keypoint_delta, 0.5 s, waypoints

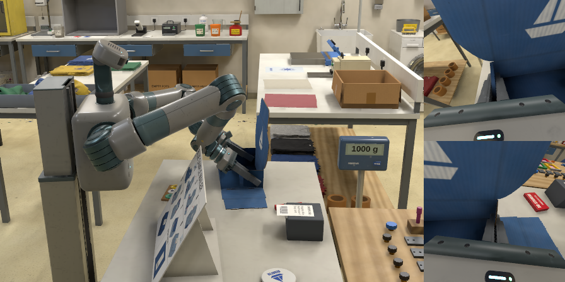R 158 788 1805, 80 58 -15, -18 -2 -98, 2. L 147 777 2040, 82 57 4, 3 2 -100, 9. Base. Camera 1617, -1 33 95, 100 2 0

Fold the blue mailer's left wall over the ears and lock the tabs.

R500505499500499496502499505 L500527499500502502501502493 B500500500
